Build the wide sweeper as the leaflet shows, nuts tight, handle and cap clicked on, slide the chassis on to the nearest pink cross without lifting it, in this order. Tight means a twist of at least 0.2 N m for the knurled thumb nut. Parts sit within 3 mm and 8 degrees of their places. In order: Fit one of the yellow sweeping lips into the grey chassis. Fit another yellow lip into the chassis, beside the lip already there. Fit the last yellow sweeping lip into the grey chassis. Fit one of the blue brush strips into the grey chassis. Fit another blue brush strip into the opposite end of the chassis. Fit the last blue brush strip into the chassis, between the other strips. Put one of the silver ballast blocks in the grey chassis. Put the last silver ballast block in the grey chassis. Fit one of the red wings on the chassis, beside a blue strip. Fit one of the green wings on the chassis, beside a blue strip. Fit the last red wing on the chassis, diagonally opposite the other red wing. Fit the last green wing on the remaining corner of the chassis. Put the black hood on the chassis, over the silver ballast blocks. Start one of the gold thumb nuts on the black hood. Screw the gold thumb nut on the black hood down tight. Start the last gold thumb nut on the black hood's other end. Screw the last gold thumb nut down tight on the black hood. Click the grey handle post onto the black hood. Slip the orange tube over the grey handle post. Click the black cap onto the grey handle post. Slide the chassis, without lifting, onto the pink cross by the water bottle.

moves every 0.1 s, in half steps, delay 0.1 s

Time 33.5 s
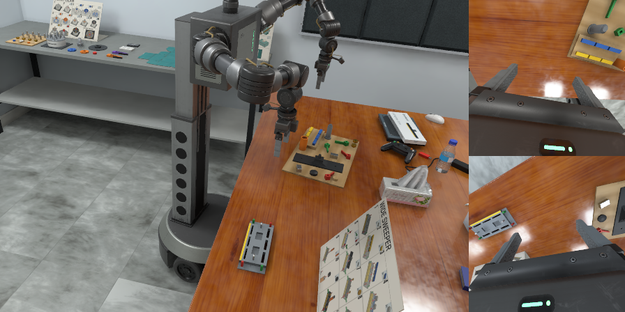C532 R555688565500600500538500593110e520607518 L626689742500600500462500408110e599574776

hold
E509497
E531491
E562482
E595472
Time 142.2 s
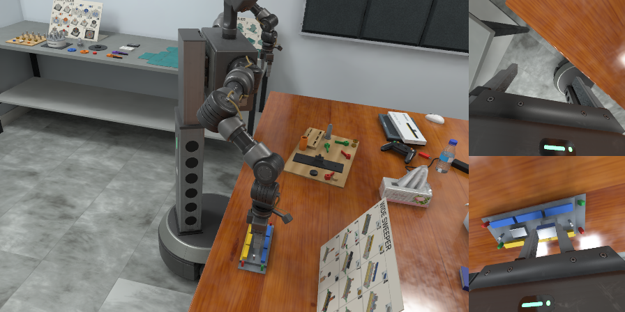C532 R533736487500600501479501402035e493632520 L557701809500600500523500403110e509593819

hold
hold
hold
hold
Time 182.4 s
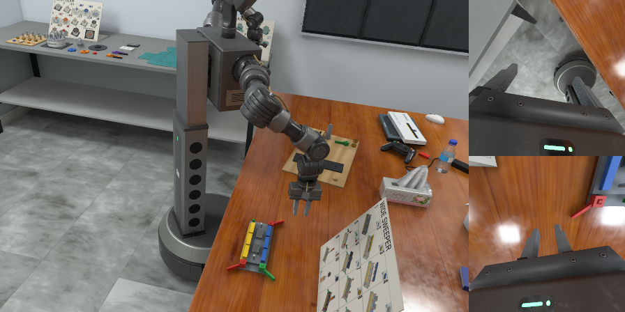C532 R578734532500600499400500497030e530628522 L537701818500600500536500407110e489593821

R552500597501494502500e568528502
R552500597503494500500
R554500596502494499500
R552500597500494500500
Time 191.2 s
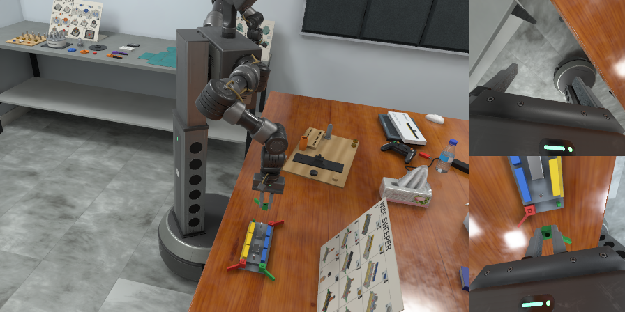C532 R540730528500600500402500518019e492626529 L537701818500600500536500407110e489593821

R456516464e493470508
R479522483e509484498
R493514495e512494496
R497504497
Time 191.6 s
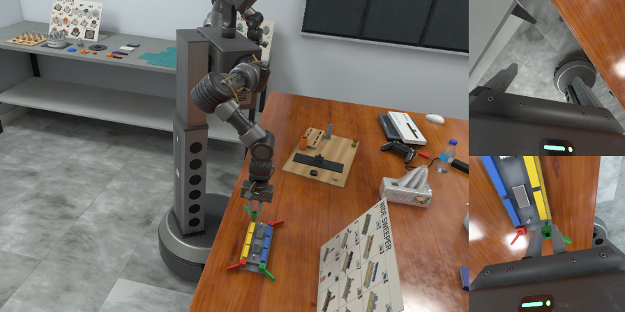C532 R532734522500600500402500520019e488621531 L537701818500600500536500407110e489593821

hold
R500500500500502500500
R501500502
hold
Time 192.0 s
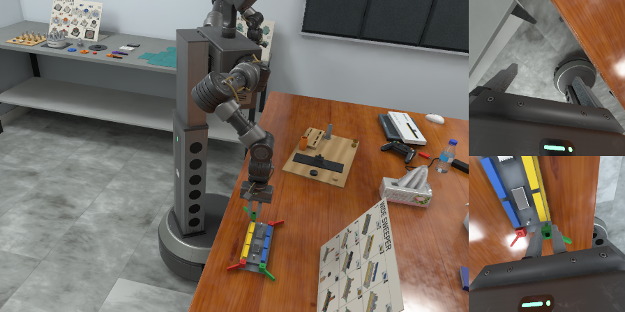C532 R531734521500600500402500521019e489621531 L537701818500600500536500407110e489593821

hold
R503502500
R503506500
R503512500
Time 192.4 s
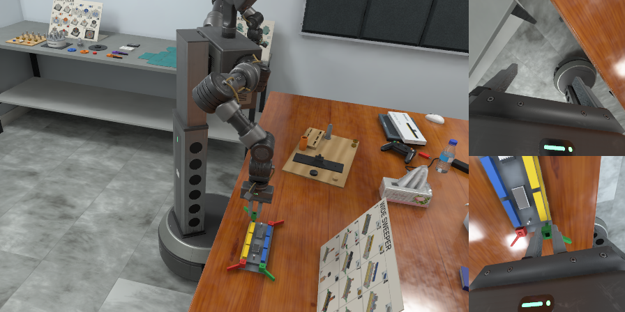C532 R532735521500600500402500521019e489621531 L537701818500600500536500407110e489593821

R500514500
R500520500
R500524500
R500524500
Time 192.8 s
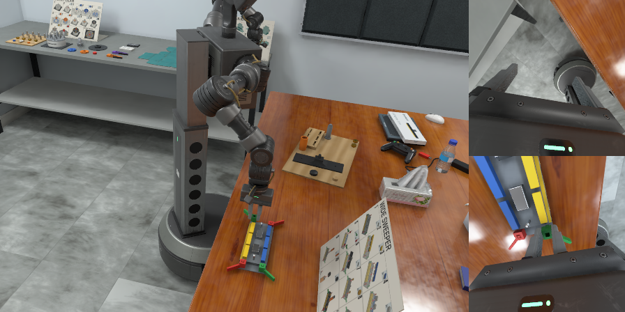C532 R532738522500600500402500521019e490624530 L537701818500600500536500407110e489593821

R500522500
R500514500
R500506500
hold
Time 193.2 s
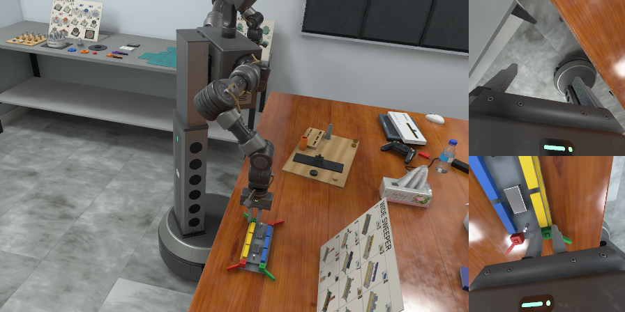C532 R532742522500600500402500521019e491627529 L537701818500600500536500407110e489592821

hold
R500502500
R500500500500500500511
hold
hold
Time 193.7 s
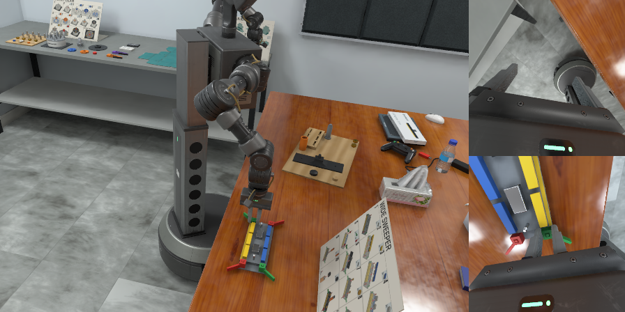C532 R532742522500600500402500521019e491627529 L537701818500600500536500407110e489593821

hold
R500498500
R500484500
R501466502
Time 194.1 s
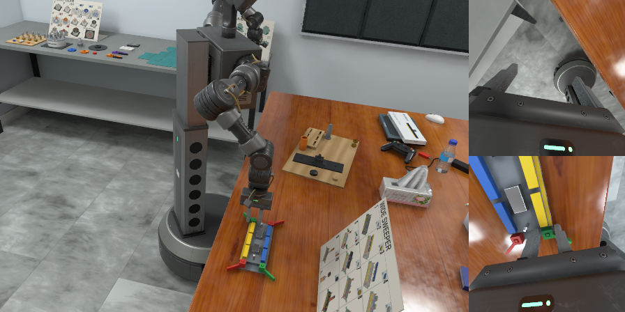C532 R532741522500600500402500521030e491627529 L537701818500600500536500407110e489593821

R509452508
R519452518
R543474535
R567498551500502500500e545514479
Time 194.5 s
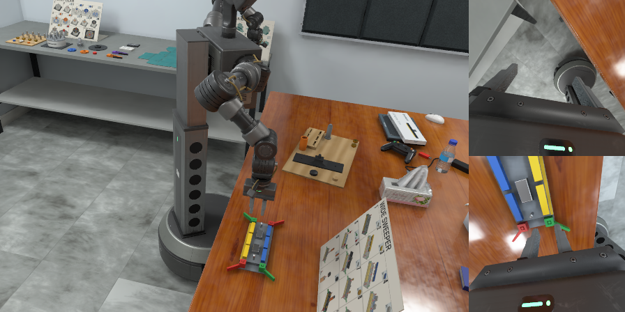C532 R537732526500600500402500521030e493619530 L537701818500600500536500407110e489593821

R580510561500504500500
R587510566
R589506570500502500500
R588502571500504500500e603526479
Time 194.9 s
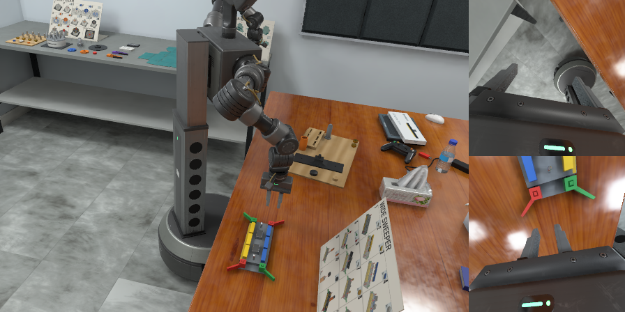C532 R553733538500600500403500523030e505623525 L537701818500600500536500407110e489593821

R586500569e607528486
R586500569502502499500e613530494
R585500570503504500500e610530499
R583498575
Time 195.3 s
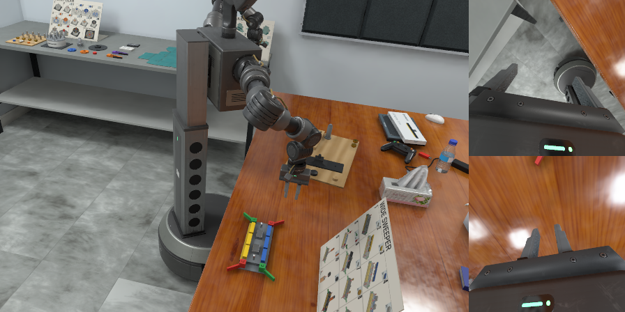C532 R571734553500600500403500526030e528629522 L537701818500600500536500407110e489593821

R581500579500502500500
R576500582500504500500
R569500586500504500500
R564500592
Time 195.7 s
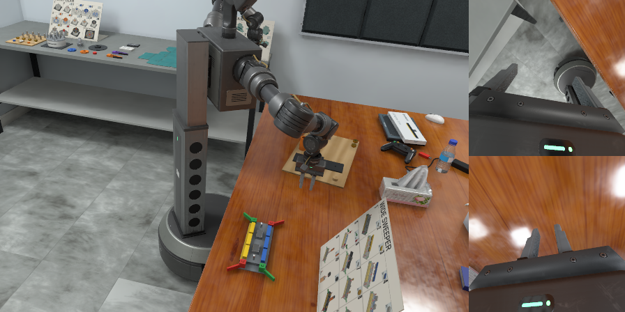C532 R590733572500600500404500529030e560638527 L537701818500600500536500407110e489593821

R555500594500502500500
R552498600500504500500
R543496601500504500500e606524571
R537492604e603506577
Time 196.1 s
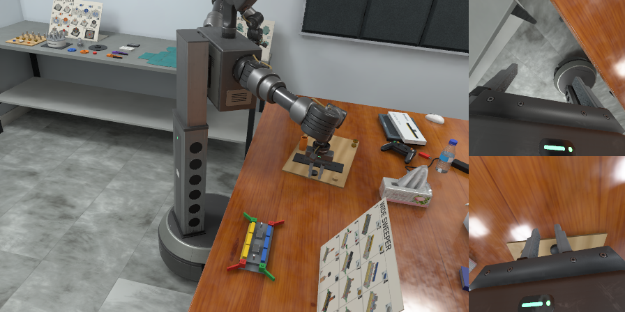C532 R600733591500600500405500531030e578643536 L537701818500600500536500407110e489593821

R533482605500502500500e600488586
R531474603500504500500e594472594
R531470603500504500500e587456599
R530470601e577444605 Le502502499
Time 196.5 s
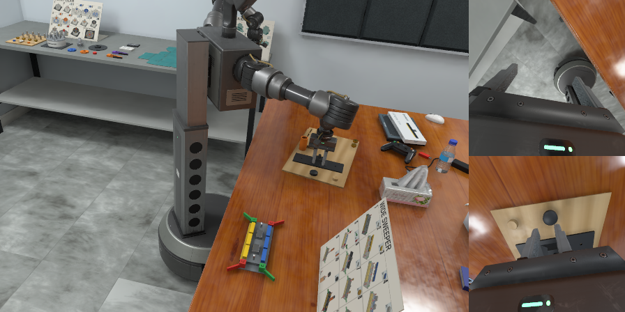C532 R607729613500600500406500533030e599641554 L537701818500600500536500407110e489592821

R527474591500502500500e559448593
R523480576500502500500e543468579
R513500548500502500500e526492551
R507514525
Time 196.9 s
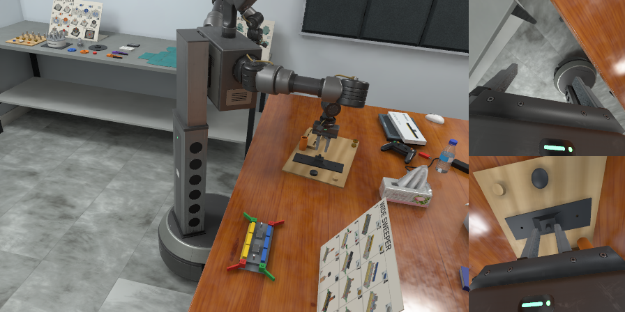C532 R613724632500600500406500534030e613632575 L537701818500600500536500407110e489592821

R503514507
R501506502
hold
hold
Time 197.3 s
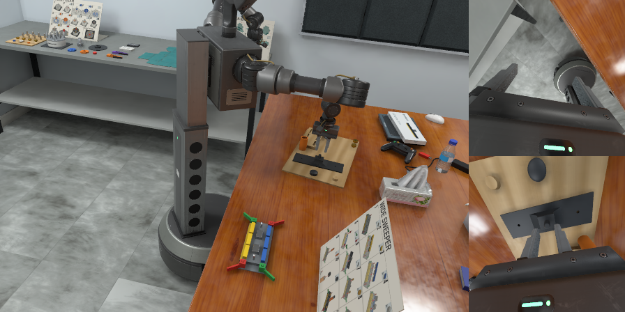C532 R614727634500600500406500535030e615633579 L537701818500600500536500407110e489592821

R500510500
R500524500
R499534498
R500534500
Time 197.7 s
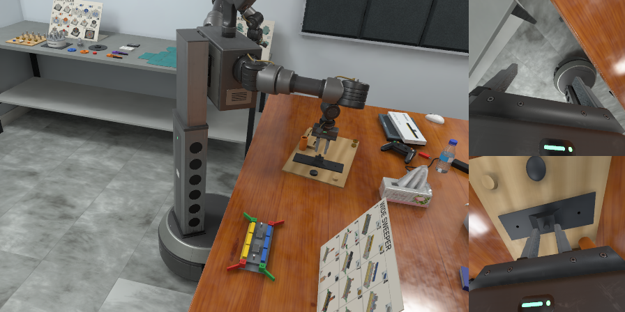C532 R614730634500600500406500535030e615634579 L537701818500600500536500407110e489592821

R500530500
R500524500
R497516500
hold
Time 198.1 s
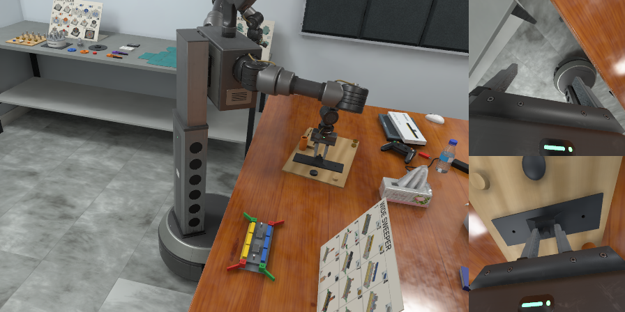C532 R613736634500600500406500534030e615639580 L537701818500600500536500407110e489592821

hold
R500498500500500500470
hold
hold
hold
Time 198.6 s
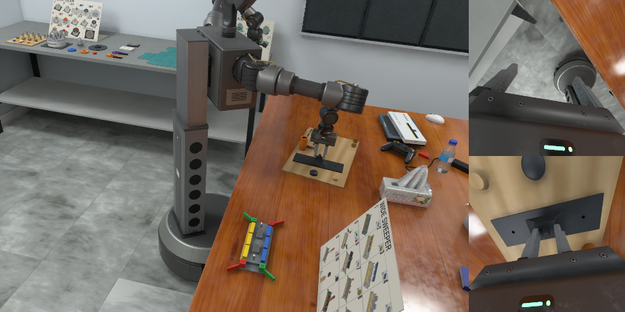C532 R613736634500600500406500534022e615639580 L537701818500600500536500407110e489592821

hold
hold
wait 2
R500486497
R499470493500502500500
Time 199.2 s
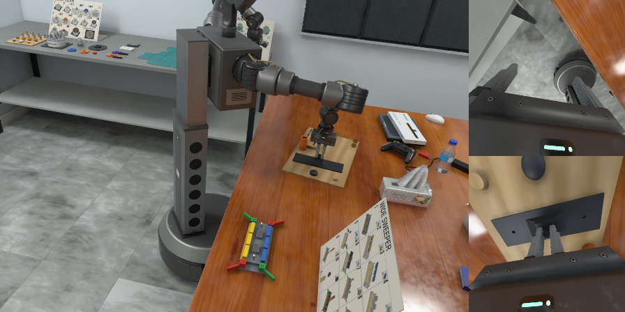C532 R613736634500600500406500534013e615639580 L537701818500600500536500407110e489592821

R493462475500508500500
R484464451500512500500
R476478425500520500500
R471492406500526500500
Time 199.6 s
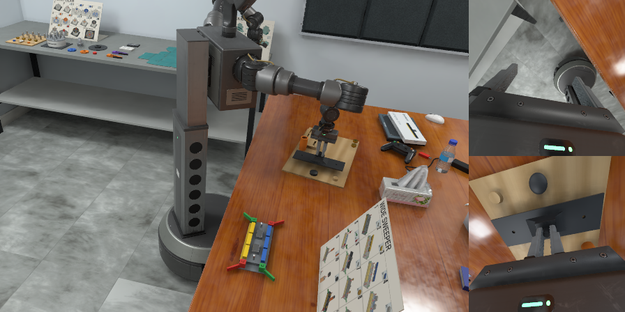C532 R611729626500600500409500541013e612635573 L537701818500600500536500407110e489592821

R469498397500528500500
R469498397500528500500
R467498398500528500500
R466498397500528500500
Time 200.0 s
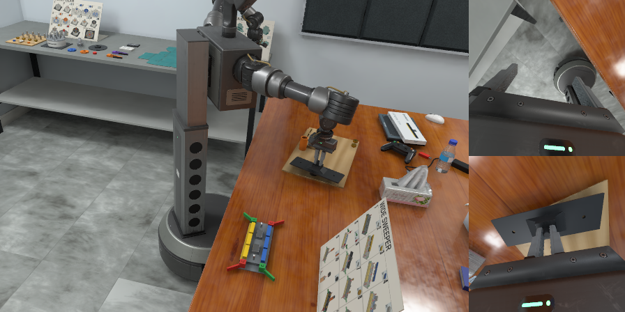C532 R604729601500600500421500561013e592637547 L537701818500600500536500407110e489592821

R461498398500528500500
R460500402498528501500
R456500400498528501500
R452500405500528500500e374520445
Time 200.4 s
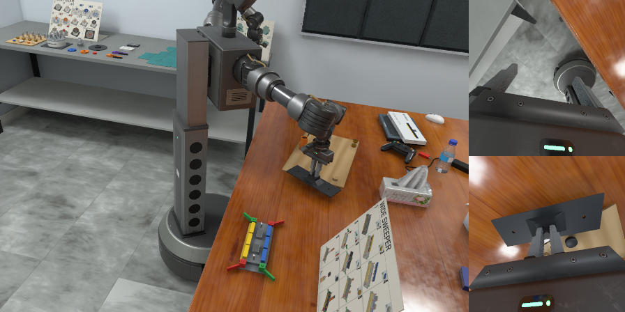C532 R595729579500600500436500577013e567639530 L537701818500600500536500407110e489592821

R449500408500528500500e377514455
R445500406500530500500e380494465
R444498404498530501500e388470475
R445498406497528500500e399454486 Le502498499
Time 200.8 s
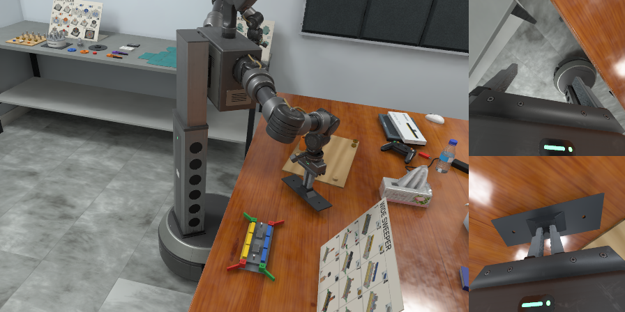C532 R585729562500600501451499587013e547640523 L537701818500600500536500407110e489593821

R447498409499528498500e408450494
R446496404500528500500e403466498
R448494406500528500500
R446494407497528500500
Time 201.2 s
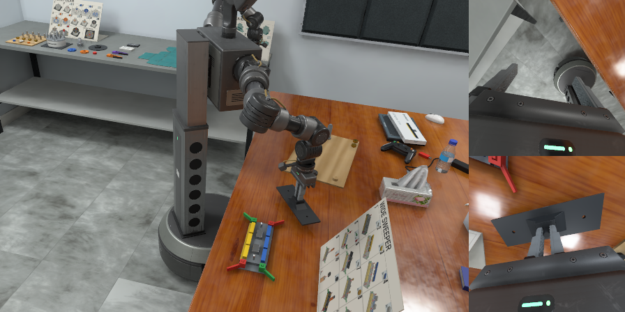C532 R573728541500600501471499596013e526631522 L537701818500600500536500407110e489592821

R446490407497528500500
R446486407500528500500
R445482409500528500500e443490512
R446482407500528500500
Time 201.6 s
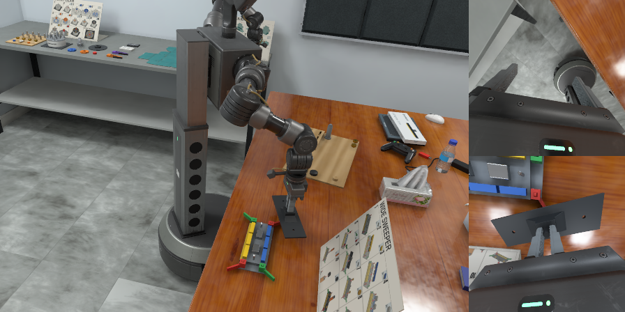C532 R562726521500600500492500600013e510627523 L537701818500600500536500407110e489592821

R447484409500528500500
R447488409498528501500
R451490416497526500500
R459494430497522500500
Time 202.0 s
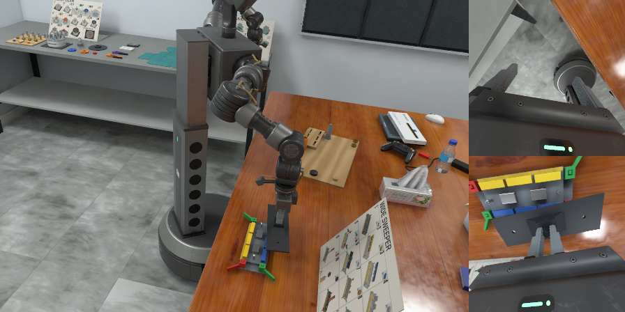C532 R550723501500600501513499599013e502625526 L537701818500600500536500407110e489592821

R472506453498514501500
R487516477500506500500
R497514493500502500500
R499504498
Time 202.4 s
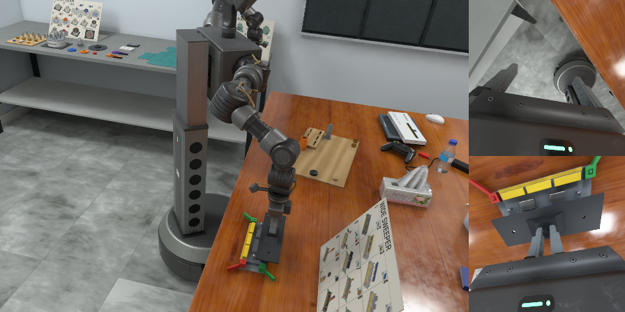C532 R545725493500600500522500598013e502627525 L537701818500600500536500407110e489592821

hold
hold
hold
hold
R490500503
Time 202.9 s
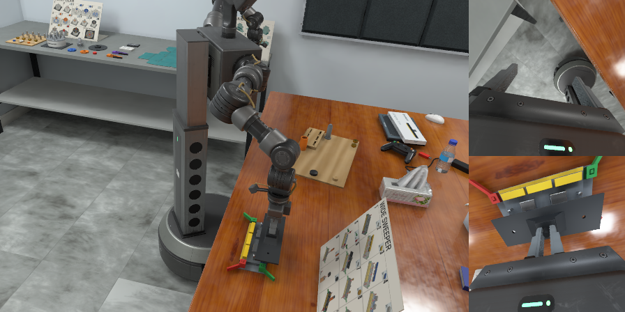C532 R545725493500600500521500598013e502626525 L537701818500600500536500407110e489592821

R479502506
R465504510
R458504511500502500500
R461502508
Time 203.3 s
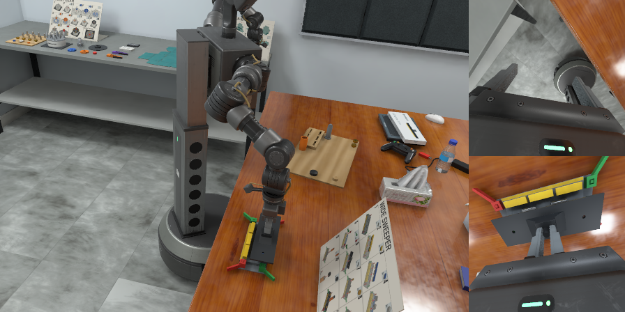C532 R538726494500600500522500598013e496626527 L537701818500600500536500407110e489592821

R472502507
R485500504e484506505
hold
hold
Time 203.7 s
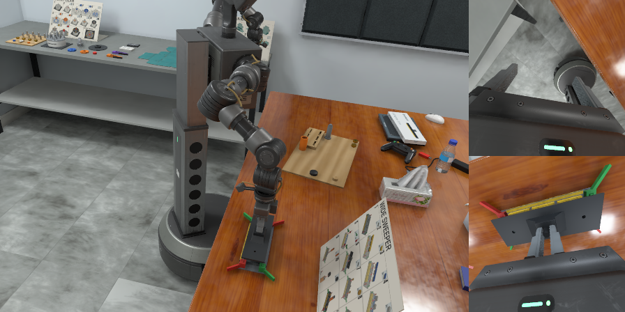C532 R535727495500600500522500598013e493627529 L537701818500600500536500407110e489592821

R500504500
R500510500
R500514500500498500500
R500514500
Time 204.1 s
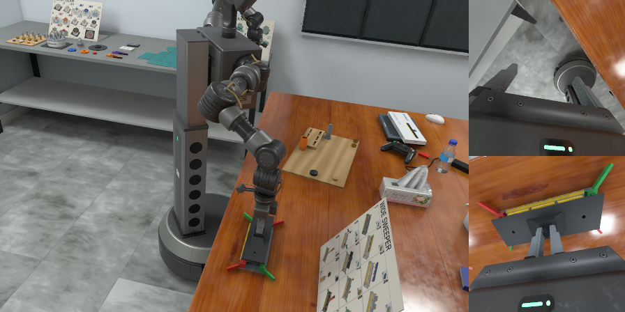C532 R535729495500600500522500598013e493628528 L537701818500600500536500407110e489592821

R500516500
R500516500
R500512500
hold
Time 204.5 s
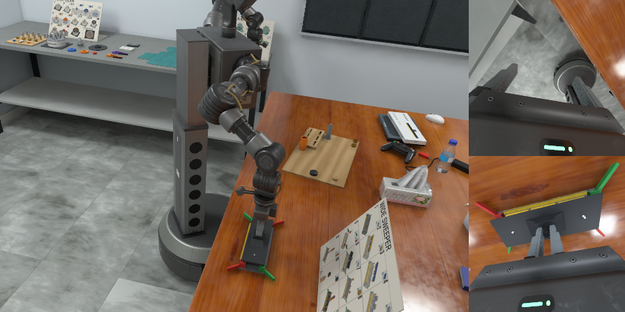C532 R535731495500600499521501598013e493630528 L537702818500600500536500407110e489592821

hold
R500504500
R500502500503500500511
R500500500
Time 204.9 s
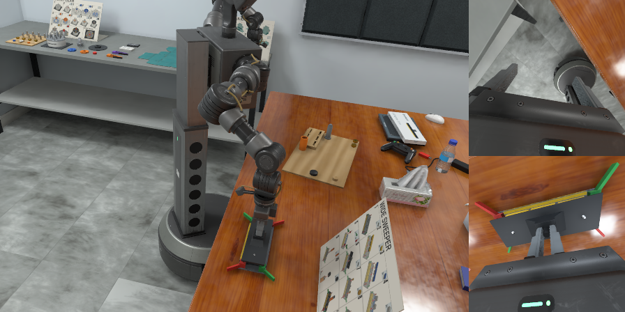C532 R535731495500600499521501598013e494629528 L537701818500600500536500407110e489592821

hold
R500500500502500499500
R500498500
R500482500
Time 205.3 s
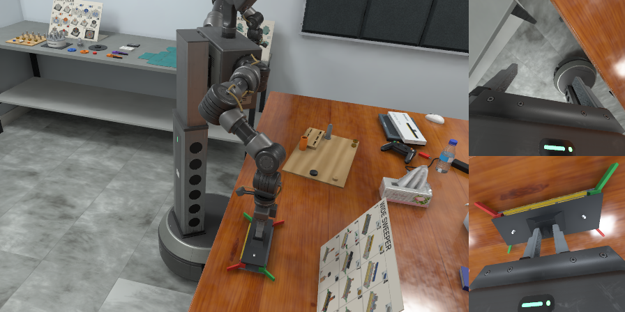C532 R535731495500600500521500598024e494629528 L537701818500600500536500407110e489592821

R505468503
R520466515500494500500
R538470528500486500503
R562488542500478500500
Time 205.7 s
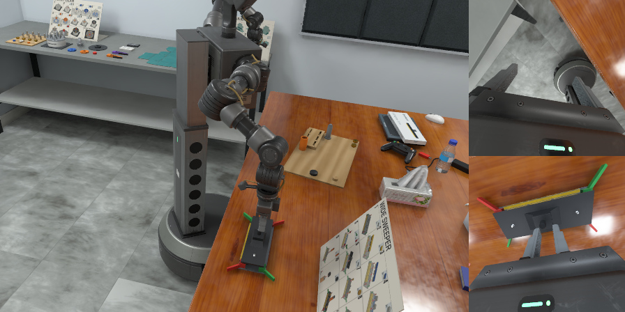C532 R539724498500600500517500599024e494625528 L537701818500600500536500407110e489592821

R582508555500472500505
R590524558500470500500
R590532558502470499503e563526480
R589534560502470499500e570528482
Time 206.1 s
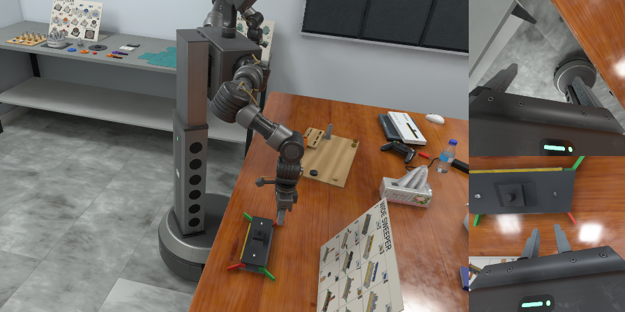C532 R557728510500600500495500600032e506628524 L537701818500600500536500407110e489592821

R586530559500470500500e580526485
R588524562500470500500e585524488
R591518563500470500504e588518491
R591512563500468500500e593516497
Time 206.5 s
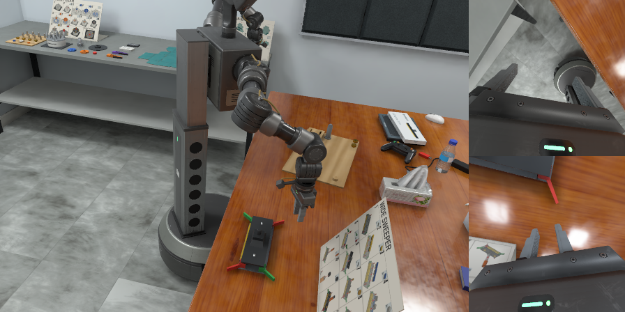C532 R574733522500600500476500597036e519631522 L537701818500600500536500407110e489592821

R590506564500468500503e595516503
R587502566500470500500e590518507
R585500570500470500500
R583500575500468500500
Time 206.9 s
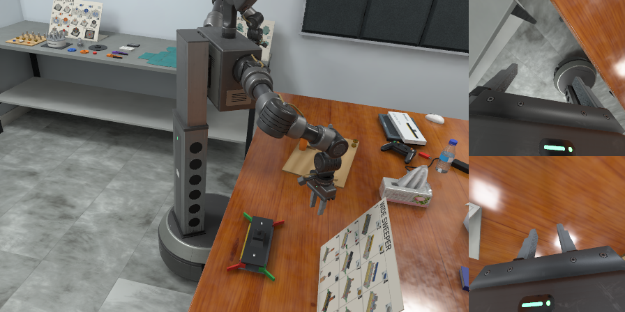C532 R593734536500600500454500589039e539635522 L537701818500600500536500407110e489592821

R577500577500468500500
R574500582500468500500
R570500587500468500503
R565500591502468499500
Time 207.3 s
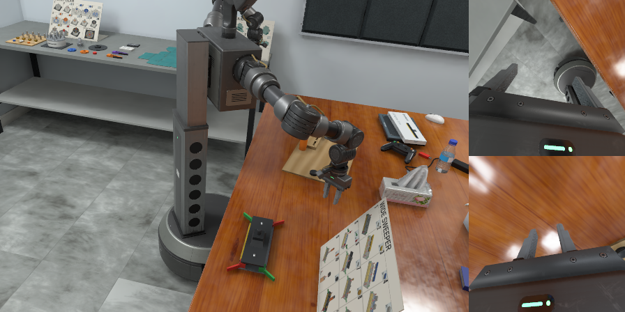C532 R610734553500600500434500575039e560638527 L537701818500600500536500407110e489592821

R559498593502470499500
R555498597500470500500
R552500600500468500500e589508557
R547500601500468500500
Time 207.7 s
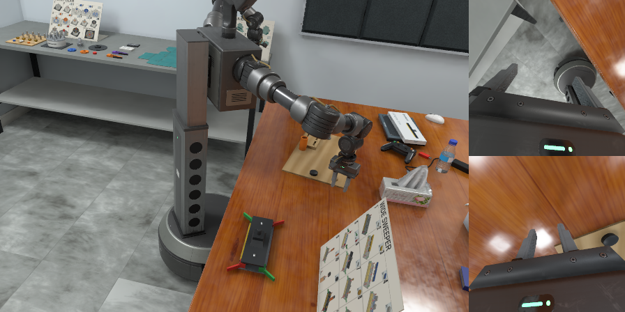C532 R624735576500600500416500555042e583642539 L537701818500600500536500407110e489592821

R546498602500468500500
R543500601500468500500
R543500601500470500500
R544500603500470500500
